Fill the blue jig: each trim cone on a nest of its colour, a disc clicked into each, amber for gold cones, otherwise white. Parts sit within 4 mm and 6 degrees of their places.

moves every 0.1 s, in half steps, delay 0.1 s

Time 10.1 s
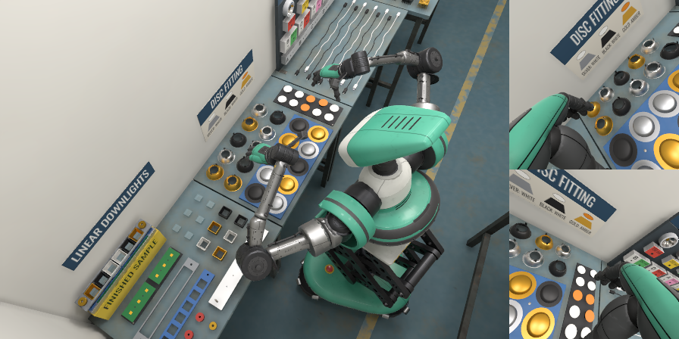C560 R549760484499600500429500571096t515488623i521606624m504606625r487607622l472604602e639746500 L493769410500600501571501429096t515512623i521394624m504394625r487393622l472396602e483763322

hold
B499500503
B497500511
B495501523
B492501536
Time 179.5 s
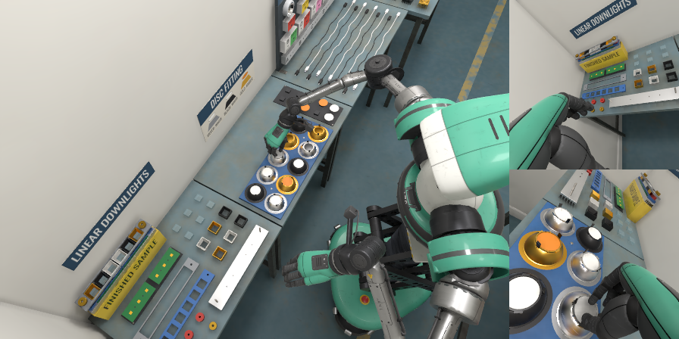C560 R502815451499600500429500429006t515530624i516559625m507544573r490540565l479539559e595742487 L523732309499600501600501499096t515512623i521394624m504394625r487393622l472396602e579733246

R504534502t500503500i499503501
R504538502t500504500i499504501
R504540502
R504540502t500504500i499504501
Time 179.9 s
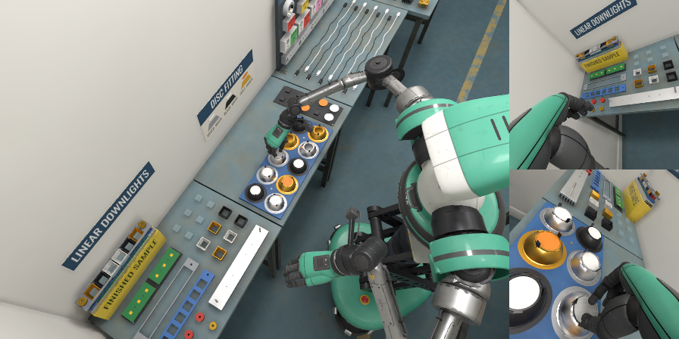C560 R502816451499600501429500429006t515531624i516560625m507544574r490540566l478539560e595742487 L523732309499600501600501499096t515512623i521394624m504394625r487393622l472396602e579733246

hold
Ri499504501
Rt500504499
R502536500i499505501
R502512500
R502486500t500501499i499508501
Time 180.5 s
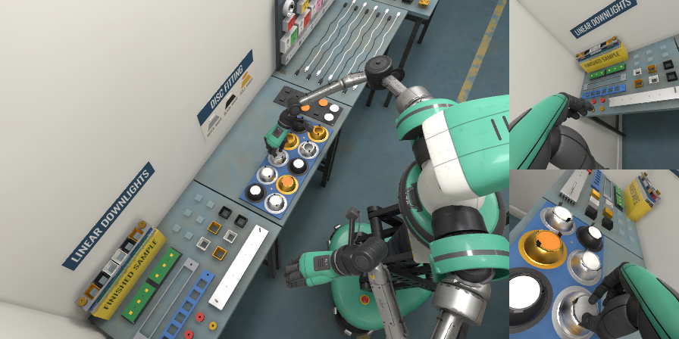C560 R502816451500600501429500429006t515531624i516560625m507544574r490540566l478539560e595742487 L523732309499600501600501499096t515512623i521394624m504394625r487393622l472396602e579733246

R502462500498500500500t500494500i499514501
R510448508500504502500t500485501i500516500
R537458533500506502500t500484501i500510500
R564476560500508500500t500489500i500504499
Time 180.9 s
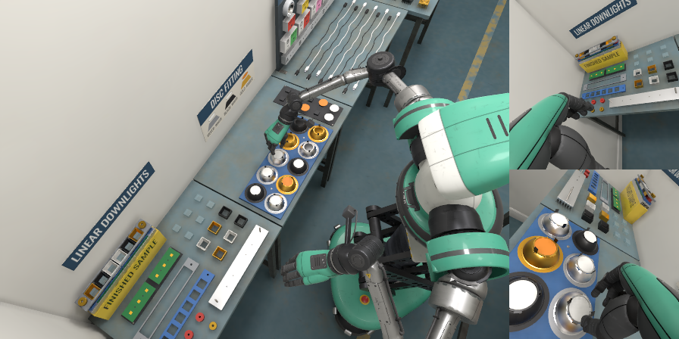C560 R504809452500600501428500430021t515524625i515576626m507544574r490540566l478539560e597739488 L522732309500600501600500499096t515512623i521394624m504394625r487393622l472396602e578733246

R578492576498508498500
R580500581498508498500
R580504581500510500500
R582506581500510500500
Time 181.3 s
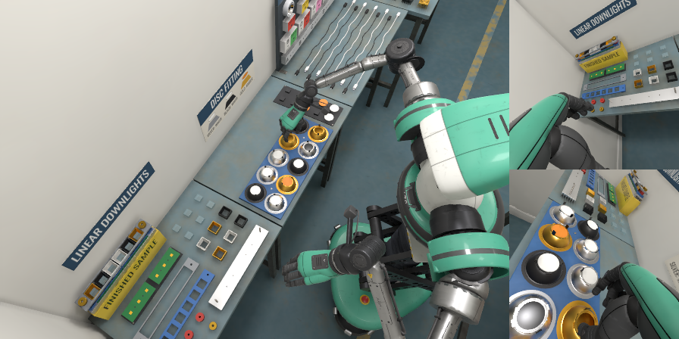C560 R520807468500600500424500435029t515517624i515578625m507544574r490540566l478539560e611729492 L523732309499600501600501499096t515512623i521394624m504394625r487393622l472396602e579733246

R582504579500508500500e562456496
R582504579500508498500
R582504579500508498500
R582504581500510500500
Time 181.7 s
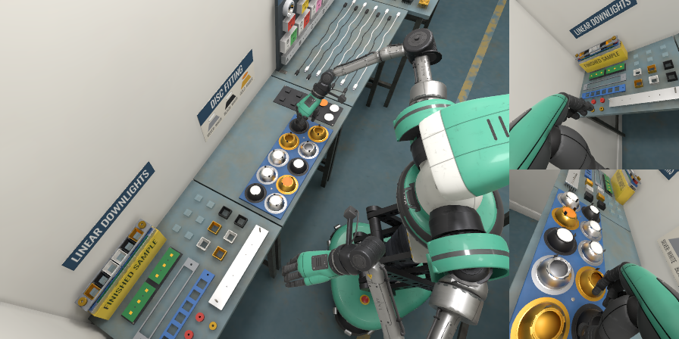C560 R536808484500600501420500440029t515517624i515578625m507544574r490540566l478539560e624719491 L523732309499600501600501499096t515512623i521394624m504394625r487393622l472396602e578733246

R582506581500510500500
R582504581500508498500
R580504581500508498500e540500491
R580506579500508500500e544516491
